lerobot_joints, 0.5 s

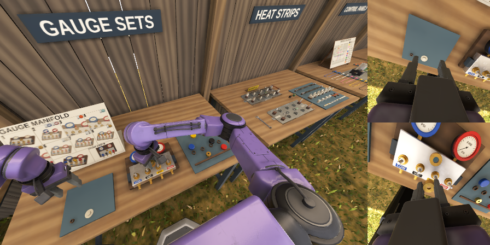R joints 78 22 100 106 -57 -122 85, 413 -1 123, 0 -1 -100, 65 -76 0, 27. L joints 128 72 50 121 68 98 -155, 427 305 143, 0 0 -100, 19 -98 -1, 50. Torso joints 785. Base. Camera 124 -32 644, 64 -28 -72, -40 -92 0
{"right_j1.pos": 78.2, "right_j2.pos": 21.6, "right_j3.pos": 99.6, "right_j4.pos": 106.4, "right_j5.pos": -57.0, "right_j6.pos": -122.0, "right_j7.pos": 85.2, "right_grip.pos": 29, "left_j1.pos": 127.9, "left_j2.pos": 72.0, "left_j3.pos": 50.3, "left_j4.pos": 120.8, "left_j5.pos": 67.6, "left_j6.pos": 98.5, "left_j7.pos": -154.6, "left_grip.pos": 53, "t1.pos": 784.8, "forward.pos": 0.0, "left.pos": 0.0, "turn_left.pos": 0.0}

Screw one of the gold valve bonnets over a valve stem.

{"right_j1.pos": 73.9, "right_j2.pos": 5.1, "right_j3.pos": 99.8, "right_j4.pos": 91.2, "right_j5.pos": -63.9, "right_j6.pos": -122.0, "right_j7.pos": 72.6, "right_grip.pos": 0, "left_j1.pos": 127.8, "left_j2.pos": 71.9, "left_j3.pos": 50.3, "left_j4.pos": 120.8, "left_j5.pos": 67.7, "left_j6.pos": 98.4, "left_j7.pos": -154.5, "left_grip.pos": 53, "t1.pos": 785.5, "forward.pos": 0.0, "left.pos": 0.0, "turn_left.pos": 0.0}
